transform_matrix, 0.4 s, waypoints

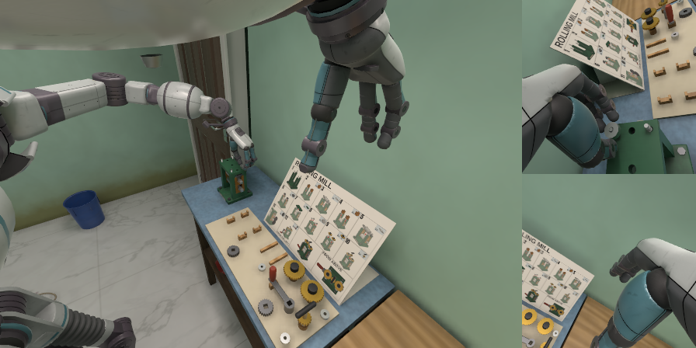R 579 -381 566, 0 0 -100, 100 0 0, 119, tips 21 -14 152, 30 130 154, 6 130 155. L 730 220 185, 1 0 -100, -37 93 0, 20, tips 16 -38 152, 36 -82 155, 8 -75 153. Camera 311 -566 721, 46 70 -56, 83 -55 -1
right matrix: -0.001 1.000 0.003 0.579 1.000 0.001 -0.003 -0.381 -0.003 0.003 -1.000 0.566; gripper: 0.119; thumb: 0.021 -0.014 0.152; index: 0.030 0.130 0.154; middle: 0.006 0.130 0.155
left matrix: -0.930 -0.368 0.006 0.730 -0.368 0.930 0.001 0.220 -0.006 -0.002 -1.000 0.185; gripper: 0.020; thumb: 0.016 -0.038 0.152; index: 0.036 -0.082 0.155; middle: 0.008 -0.075 0.153

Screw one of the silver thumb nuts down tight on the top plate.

right matrix: -0.001 1.000 0.003 0.579 1.000 0.001 -0.002 -0.381 -0.002 0.003 -1.000 0.566
left matrix: -0.930 -0.367 0.007 0.729 -0.367 0.930 0.001 0.220 -0.007 -0.001 -1.000 0.185; gripper: 0.033; thumb: 0.020 -0.032 0.153; index: 0.034 -0.085 0.154; middle: 0.009 -0.084 0.155
